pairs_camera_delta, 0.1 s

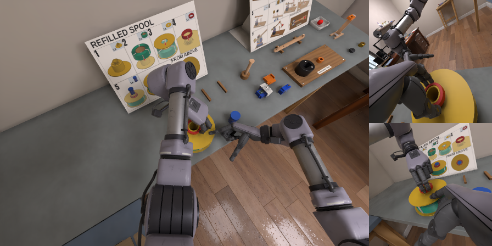R 139 81 606, -69 65 31, -55 -75 36, 72, tips 15 -12 123, 26 107 124, 5 43 74, -11 40 66, -27 38 60. L 35 12 611, 2 40 91, -91 -36 18, 53, tips 14 -11 124, 23 -78 126, 5 -79 126, -12 -43 56, -28 -40 51. Base. Camera 646, -1 -40 -92

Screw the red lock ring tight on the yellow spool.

R: position x=+1 y=+6 z=+6 rotation rx=-2.0 ry=+1.7 rz=-0.3 grip=+1 thumb thumb_x=+0 thumb_y=+0 thumb_z=+0 index index_x=+0 index_y=+4 index_z=-2 middle middle_x=+0 middle_y=+0 middle_z=+0 ring ring_x=+0 ring_y=+0 ring_z=+0 little little_x=+0 little_y=+0 little_z=+0 | L: position x=+0 y=+0 z=+0 rotation rx=-0.1 ry=-2.3 rz=-5.3 grip=+1 thumb thumb_x=+0 thumb_y=+0 thumb_z=+0 index index_x=+0 index_y=-1 index_z=+0 middle middle_x=+0 middle_y=-1 middle_z=+0 ring ring_x=+0 ring_y=+1 ring_z=+1 little little_x=+0 little_y=+0 little_z=+0 | base forward=+0 left=+0 turn_left=+0.0
